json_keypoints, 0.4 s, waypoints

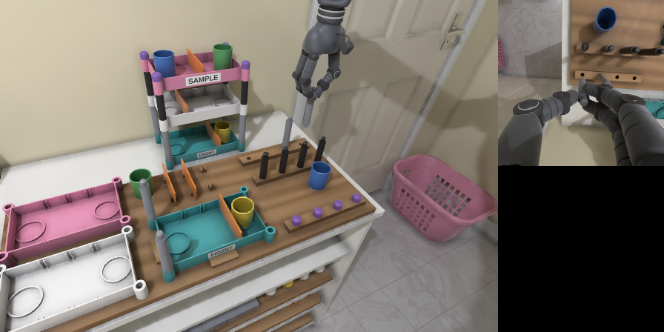R 736 -563 211, 0 -1 -100, 36 93 -1, 4, tips 0 -14 175, 15 12 177, -15 12 177. Base. Camera 383 116 577, 48 -58 -66, -74 -67 6
{"arm": {"points": [735.9, -562.0, 331.2, 731.5, -573.8, 211.3, 740.1, -551.6, 211.2], "thumb": [0.0, -14.3, 175.2], "index": [15.2, 11.6, 176.7], "middle": [-15.2, 12.4, 177.2]}, "base": [0.0, 0.0, 0.000]}

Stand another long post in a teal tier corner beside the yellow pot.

{"arm": {"points": [734.7, -526.6, 379.6, 730.4, -536.8, 259.7, 737.7, -518.2, 259.6], "thumb": [0.0, 3.7, 167.2], "index": [15.2, -2.4, 170.4], "middle": [-15.2, -2.6, 171.1]}}
